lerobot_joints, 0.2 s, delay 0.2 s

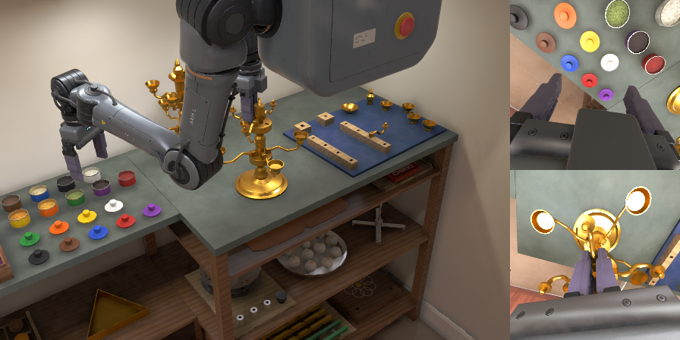R joints 94 8 -118 109 -61 -5 -20, 355 -10 215, 0 2 -100, 48 -88 -2, 11. L joints 10 3 21 97 -3 -108 16, 460 401 170, 0 0 -100, 57 -82 0, 94. Torso joints 654. Base. Camera -722 682 898, 70 -45 -56, -56 -82 -3
{"right_j1.pos": 94.1, "right_j2.pos": 7.8, "right_j3.pos": -118.5, "right_j4.pos": 108.7, "right_j5.pos": -61.3, "right_j6.pos": -4.8, "right_j7.pos": -19.9, "right_grip.pos": 12, "left_j1.pos": 10.3, "left_j2.pos": 2.8, "left_j3.pos": 21.4, "left_j4.pos": 96.9, "left_j5.pos": -3.2, "left_j6.pos": -107.5, "left_j7.pos": 16.3, "left_grip.pos": 100, "t1.pos": 654.0, "forward.pos": 0.0, "left.pos": 0.0, "turn_left.pos": 0.0}

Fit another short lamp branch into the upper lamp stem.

{"right_j1.pos": 93.7, "right_j2.pos": 7.5, "right_j3.pos": -118.8, "right_j4.pos": 109.1, "right_j5.pos": -61.6, "right_j6.pos": -5.3, "right_j7.pos": -19.3, "right_grip.pos": 0, "left_j1.pos": 10.2, "left_j2.pos": 2.7, "left_j3.pos": 21.4, "left_j4.pos": 97.0, "left_j5.pos": -3.1, "left_j6.pos": -107.6, "left_j7.pos": 16.3, "left_grip.pos": 100, "t1.pos": 653.8, "forward.pos": 0.0, "left.pos": 0.0, "turn_left.pos": 0.0}
